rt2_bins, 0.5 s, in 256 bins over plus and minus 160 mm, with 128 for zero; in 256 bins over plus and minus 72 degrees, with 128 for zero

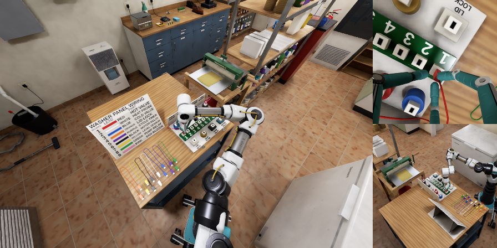R 353 -535 87, 1 2 -100, 51 86 2, 15, tips 0 -20 199, 9 5 200, -10 5 199. Base. Head -71 56. Camera 182 -78 899, 18 -53 -83, -95 -32 0

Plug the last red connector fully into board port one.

0 127 130 124 128 128 128 238 128 128 128 128 128 128 128 128 128 128 128 128 128 128
